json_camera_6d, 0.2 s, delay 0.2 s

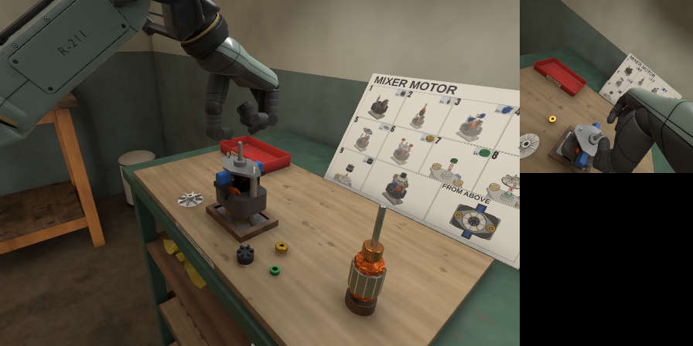R -32 -61 498, -2 90 44, 78 -26 57, 19, tips 22 30 129, 23 82 131, 7 52 89, -13 49 80. Camera 350, 2 -90 -43
{"arm": {"position": [-0.032, -0.061, 0.498], "rotation": [-0.621, -0.352, 0.700, 0.783, -0.258, 0.565], "gripper": 0.019, "thumb": [0.022, 0.030, 0.129], "index": [0.023, 0.082, 0.131], "middle": [0.007, 0.052, 0.089], "ring": [-0.013, 0.049, 0.080]}}

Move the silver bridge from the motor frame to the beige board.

{"arm": {"position": [-0.031, -0.041, 0.507], "rotation": [-0.622, -0.351, 0.700, 0.783, -0.259, 0.566], "gripper": 0.019, "thumb": [0.022, 0.030, 0.129], "index": [0.023, 0.082, 0.130], "middle": [0.007, 0.052, 0.089], "ring": [-0.013, 0.049, 0.080]}}
